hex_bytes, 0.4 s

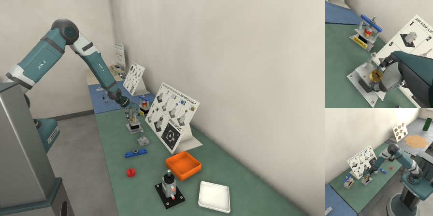R -202 509 980, -7 99 9, 79 0 62, 29, tips 15 16 124, 15 78 126, 7 44 74. Base. Camera 587, -1 41 91, 100 3 0

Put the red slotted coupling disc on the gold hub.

8327F752D80080A815B0E8067F380080080E800800800800800800800
